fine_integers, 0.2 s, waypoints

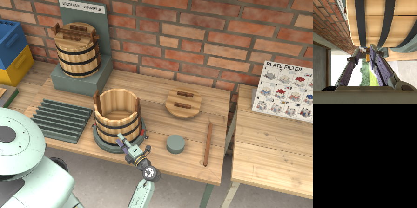R 598 -37 182, 31 95 -2, -1 -2 -100, 26. Base. Camera -43 -624 1423, 56 35 -75, 55 -83 3
59765,-3679,18218,-15752,2520,-2444,2589,0,0,0

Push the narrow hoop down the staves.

59842,-3730,18150,-15752,2519,-2427,2588,-2541,1179,-1
